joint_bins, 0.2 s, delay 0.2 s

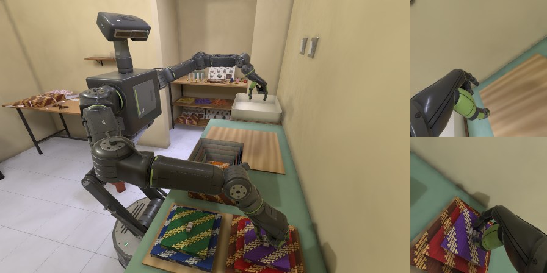R joints 79 46 -87 58 -102 46 -165, 662 -370 84, -2 1 -100, 100 3 -1, 21, tips 15 28 125, 23 65 125, 6 65 125, -10 40 66, -21 39 59. L joints 116 55 -110 82 87 -60 29, 603 350 280, 1 0 -100, -100 -1 -1, 43, tips 15 -7 125, 15 -86 126, 6 -44 75, -10 -40 66, -21 -39 60. Torso joints 413. Base. Camera 574 -729 581, -22 85 -47, 97 25 0

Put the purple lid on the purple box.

127 128 128 127 128 126 127 57 128 128 128 128 128 128 128 128 128 128 128 128 128 128 128 128 128 128 128 128 128 128 113 128 128 128 128 128 128 128 128 128 128 128 128 128 128 128 128 128 128 128
